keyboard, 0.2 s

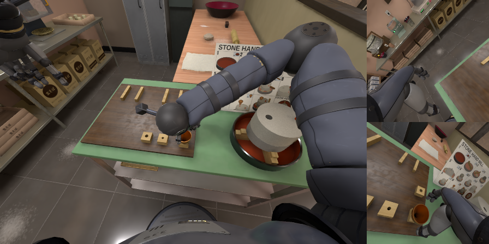R 3 422 288, 0 100 0, 39 0 92, 78, tips 15 0 125, 24 93 125, 7 93 125, -10 40 66, -21 39 60. L -377 227 326, 19 98 -8, 95 -20 -24, 81, tips 15 1 124, 24 -95 126, 6 -95 125, -10 -40 66, -21 -39 60. Base. Head -7 52. Camera 529, 0 78 62, 100 0 0

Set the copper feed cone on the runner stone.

R> f4 x1
